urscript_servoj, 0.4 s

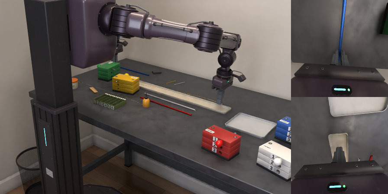R joints 74 66 -90 80 -74 0 12, 482 -420 843, 0 8 -100, -100 -3 0, 0. L joints 90 31 -133 48 -55 27 -153, 606 379 814, 0 0 -100, -100 -3 0, 7. Torso joints 738. Base. Camera -856 -1112 1502, 70 59 -40, 65 -76 1
servoj([1.2996, 1.1515, -1.5628, 1.4006, -1.2921, 0.0043, 0.2135]) # right
rq_move(255) # right
servoj([1.5736, 0.5462, -2.3189, 0.8393, -0.9583, 0.4734, -2.6684]) # left
rq_move(238) # left
set_torso([0.738])
set_base([0.000, 0.000, 0.0000])

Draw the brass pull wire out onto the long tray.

servoj([1.2669, 1.1128, -1.5864, 1.3920, -1.2568, -0.0811, 0.2482]) # right
servoj([1.5720, 0.5458, -2.3190, 0.8372, -0.9573, 0.4749, -2.6688]) # left
rq_move(255) # left
